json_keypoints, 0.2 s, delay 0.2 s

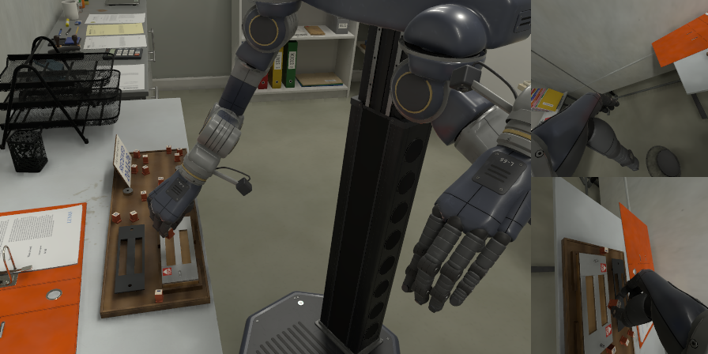R 399 -127 827, 2 -41 -91, 95 30 -12, 2, tips 15 35 124, 16 60 126, 6 44 67, -10 41 59, -21 40 54. L 322 429 1111, 0 0 -100, -100 0 0, 96, tips 15 12 123, 21 -106 124, 4 -106 125, -13 -107 122, -28 -104 102. Base. Camera 724 607 1461, -52 -66 -54, -80 60 4
{"right": {"points": [397.0, -77.7, 936.1, 389.1, -129.9, 827.8, 409.4, -123.4, 825.3], "thumb": [14.7, 35.3, 124.2], "index": [15.5, 59.6, 125.8], "middle": [6.5, 44.0, 66.9], "ring": [-9.5, 40.8, 59.4], "little": [-21.2, 40.1, 54.4]}, "left": {"points": [322.1, 429.7, 1231.3, 263.7, 429.4, 1111.5, 379.7, 429.5, 1111.2], "thumb": [15.0, 12.0, 123.1], "index": [21.1, -105.7, 124.2], "middle": [4.0, -106.2, 125.3], "ring": [-12.5, -106.9, 121.5], "little": [-28.1, -104.4, 102.2]}, "base": [0.0, 0.0, 0.000]}

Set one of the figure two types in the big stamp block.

{"right": {"points": [398.3, -99.6, 931.2, 359.7, -139.9, 824.5, 378.9, -144.7, 821.3], "thumb": [15.2, 42.1, 122.6], "index": [16.8, 53.8, 123.3], "middle": [6.4, 43.9, 66.7], "ring": [-9.6, 40.9, 59.0], "little": [-20.8, 40.1, 54.4]}, "left": {"points": [321.8, 430.0, 1231.2, 263.7, 429.8, 1111.2, 379.7, 429.9, 1111.1]}}
